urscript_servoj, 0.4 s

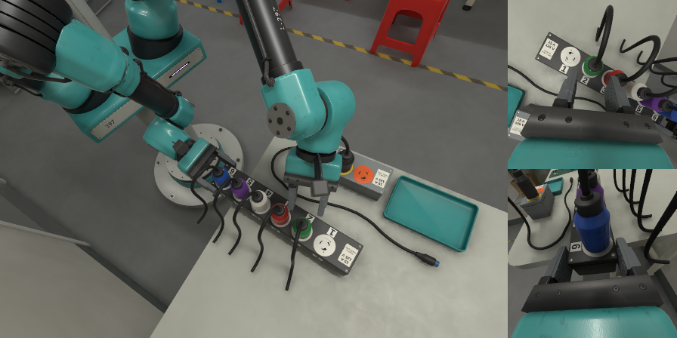R joints -22 61 129 16 -82 162, 582 -36 47, 95 19 -25, 20 -98 0, 70. L joints -12 56 71 17 33 117, 799 35 140, 33 -54 -78, -85 -52 0, 46. Camera 904 -97 671, -40 19 -90, 68 72 -15
servoj([-0.3872, 1.0579, 2.2528, 0.2778, -1.4327, 2.8280]) # right
rq_move(65) # right
servoj([-0.2162, 0.9695, 1.2314, 0.3052, 0.5769, 2.0472]) # left
rq_move(131) # left

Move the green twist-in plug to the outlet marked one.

rq_move(103) # right
servoj([-0.2260, 1.0057, 1.1989, 0.3010, 0.5709, 2.0589]) # left
